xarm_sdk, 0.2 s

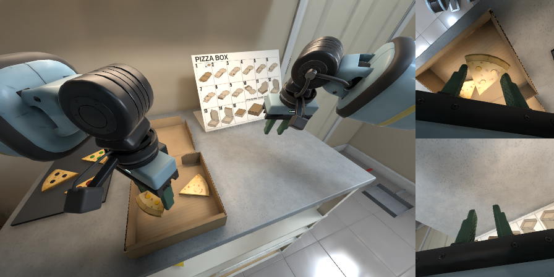R 593 -183 104, 31 1 -95, -1 100 1, 30. L 378 120 82, 1 0 -100, 46 89 0, 60. Base. Head 3 39. Camera 225 3 361, 78 4 -63, 5 -100 0
right.set_servo_cartesian([593.4, -183.0, 103.6, 179.5, 17.9, -179.7])
right.set_gripper_position(232)
left.set_servo_cartesian([377.7, 119.7, 81.6, 179.8, 0.2, 152.7])
left.set_gripper_position(464)
base.move(0.0, 0.0, 0.0)
head.move(2.8, 39.0)

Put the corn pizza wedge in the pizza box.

right.set_servo_cartesian([593.3, -182.4, 103.4, 179.5, 17.9, -179.7])
left.set_servo_cartesian([377.2, 119.2, 81.7, 180.2, 0.3, 152.8])
left.set_gripper_position(427)
head.move(2.7, 38.9)
